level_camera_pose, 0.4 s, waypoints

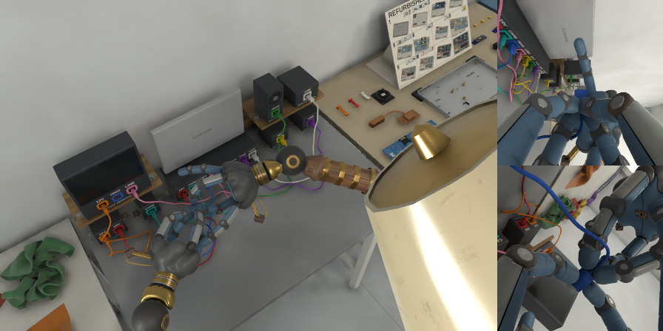R -193 955 600, -92 22 -32, -21 -98 -6, 14, tips 0 -16 161, 116 0 177, 0 18 164, -116 0 177. L -195 953 572, 24 4 97, -64 -74 19, 1, tips 0 8 176, 10 -2 177, 0 -13 179, -16 2 180. Base. Camera 1184, -4 80 60, 100 5 0
R452739400408522468479402494014t500500500i500500500m500500500r500500500 L451738393524504597436426519001t500500500i500500500m500500500r500500500 B500500500

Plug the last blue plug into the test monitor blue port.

R452739400408521468479402494016t500498500m500501500 L452738393524504597436426519000t500489493i478502486m500524484r525498484
